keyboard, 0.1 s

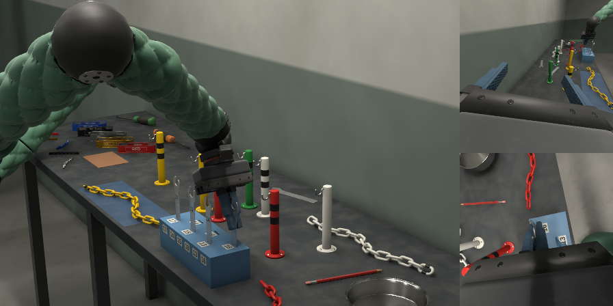R -4 581 1439, 23 87 -43, -88 0 -48, 2. L -270 444 2295, 78 7 -62, -61 29 -74, 110. Camera 698, -1 29 96, 100 2 0

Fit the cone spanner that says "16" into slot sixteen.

R> a1 x2
